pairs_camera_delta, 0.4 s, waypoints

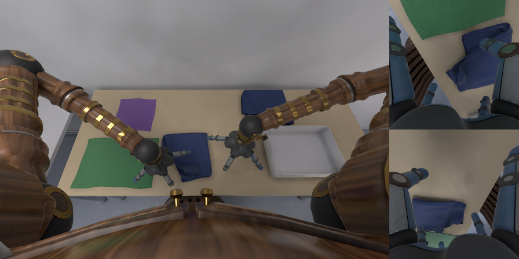R 198 122 796, 0 47 88, -54 74 -39, 159, tips 0 -90 179, 140 0 162, 0 89 179, -146 0 157. L -152 182 779, 2 39 92, -48 -81 35, 158, tips 0 90 179, 144 0 159, 0 -88 179, -143 0 161. Base. Camera 1705, 0 -47 -88

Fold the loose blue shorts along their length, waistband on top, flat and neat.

R: position x=+6 y=-14 z=+4 rotation rx=-0.2 ry=-1.1 rz=-2.1 grip=-14 thumb thumb_x=+0 thumb_y=+7 thumb_z=+0 index index_x=+5 index_y=+0 index_z=-5 middle middle_x=+0 middle_y=-8 middle_z=+0 ring ring_x=+1 ring_y=+0 ring_z=+0 | L: position x=+15 y=+1 z=+1 rotation rx=+1.8 ry=+3.0 rz=+5.9 grip=-16 thumb thumb_x=+0 thumb_y=-9 thumb_z=+0 index index_x=+2 index_y=+0 index_z=-2 middle middle_x=+0 middle_y=+8 middle_z=+0 ring ring_x=-3 ring_y=+0 ring_z=-3 | base forward=+0 left=+0 turn_left=+0.0
